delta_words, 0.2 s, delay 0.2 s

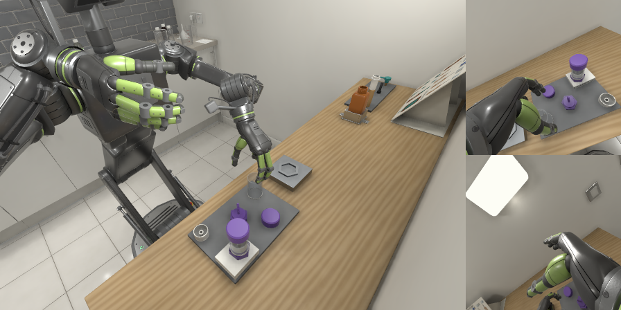R -106 138 350, 94 22 28, 26 11 -96, 96, tips 15 -12 123, 21 106 124, 4 106 125, -13 107 122, -28 104 102. L 11 445 464, -23 96 -14, -74 -8 67, 75, tips 15 -2 125, 24 -92 125, 6 -92 125, -10 -40 66, -21 -39 59. Base. Camera 1452, -4 64 77, 100 7 0

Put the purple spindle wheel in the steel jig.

R left 1 near 1 tipaway 0 L left 27 down 62 near 51 tipaway 5 cw 19 tipright 12t500501499i500500499m500500500r500500500l501500501 B500500500
